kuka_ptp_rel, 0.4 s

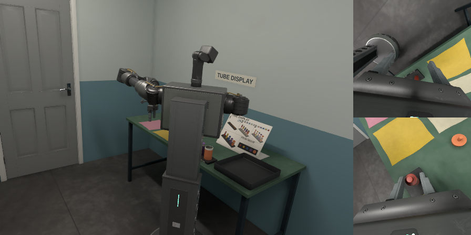R joints 83 -13 -114 86 -51 -40 -28, 519 154 928, 53 31 -79, 50 -87 0, 40. L joints 110 59 -119 120 -75 4 59, 431 401 1031, 0 0 -100, 100 1 0, 88. Torso joints 827. Base. Camera -1347 -239 1636, 93 23 -30, 26 -96 7

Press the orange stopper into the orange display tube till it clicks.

R: PTP_REL {A1 3.46, A2 1.39, A3 4.10, A4 4.57, A5 -6.38, A6 1.06, A7 5.37}
L: PTP_REL {A1 -0.09, A2 -0.04, A3 -0.03, A4 -0.11, A5 0.07, A6 -0.04, A7 -0.06}
